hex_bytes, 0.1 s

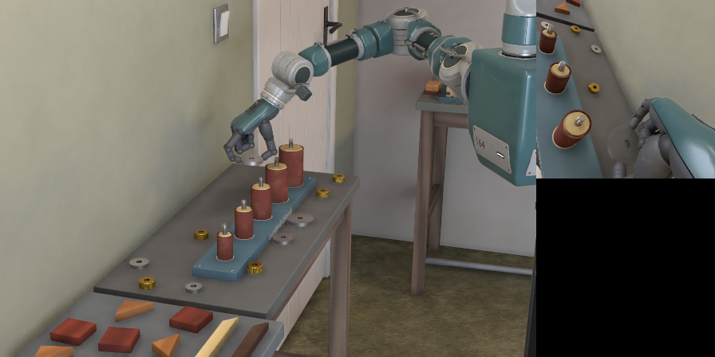R -39 631 1859, 0 100 0, -92 0 -39, 31, tips 15 15 109, 16 77 108, 6 45 63, -10 42 56, -22 41 51. Base. Camera 752, 0 34 94, 100 0 0

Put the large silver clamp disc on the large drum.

7DB7277DB7FE8017ECD73800800800800800800800800800800800800800800800800800800
